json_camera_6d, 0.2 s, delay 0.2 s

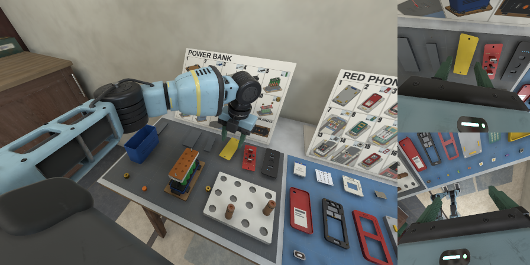R 389 184 149, 0 73 68, 88 32 -34, 110. L 120 30 581, -1 73 69, 84 38 -39, 52. Base. Head 28 43. Camera 465, 0 -73 -68
{"right": {"position": [0.389, 0.184, 0.149], "rotation": [0.472, -0.601, 0.644, 0.881, 0.323, -0.345], "gripper": 0.110}, "left": {"position": [0.120, 0.030, 0.581], "rotation": [0.549, -0.567, 0.614, 0.836, 0.385, -0.392], "gripper": 0.052}, "base": [0.000, 0.000, 0.000], "head": [0.490, 0.752]}

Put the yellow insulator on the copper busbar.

{"right": {"position": [0.389, 0.185, 0.148], "rotation": [0.473, -0.601, 0.644, 0.881, 0.324, -0.344], "gripper": 0.110}, "left": {"position": [0.121, 0.038, 0.588], "rotation": [0.549, -0.571, 0.611, 0.836, 0.384, -0.392], "gripper": 0.052}, "base": [0.000, 0.000, 0.000], "head": [0.489, 0.752]}
